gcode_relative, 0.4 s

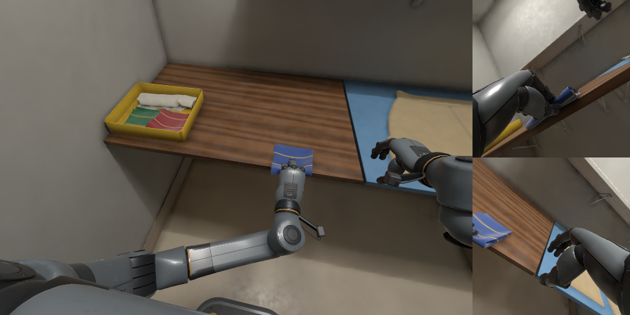R 514 -279 118, 25 0 -97, 97 0 25, 50, tips 17 13 124, 27 80 125, 6 80 125, -13 40 67. L 540 -82 18, 85 -1 -53, -53 -3 -85, 0, tips 17 -35 125, 24 -51 125, 6 -51 126, -13 -40 60. Base. Head 11 50. Camera 125 15 547, 62 13 -77, 20 -98 0

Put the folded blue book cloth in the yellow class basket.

T1 G91 G1 X0.0 Y0.0 Z0.0 A0.0 B0.0 C0.0 S50.3
T2 G91 G1 X1.7 Y0.3 Z6.4 A0.1 B1.8 C0.0 S0.0
T2 M100 (ring) -0.1 -1.4 -2.5
